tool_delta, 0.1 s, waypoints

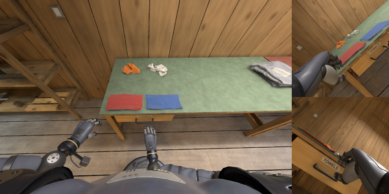R 3 682 232, -10 57 82, -7 -82 56, 32, tips 15 24 124, 21 70 125, 4 70 125, -13 71 122, -27 73 109. L -269 540 197, 10 91 41, -21 42 -88, 22, tips 15 -28 124, 21 -66 125, 4 -66 125, -13 -66 122, -28 -68 109. Base. Head 0 52. Camera 1453, 0 79 62, 100 0 0

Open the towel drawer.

R510487547482489506501t500500500i500500500m500500500r500500500l500500500 L500500500501499499500t500501500i500500500m500500500l500500500 B500500500 E498500
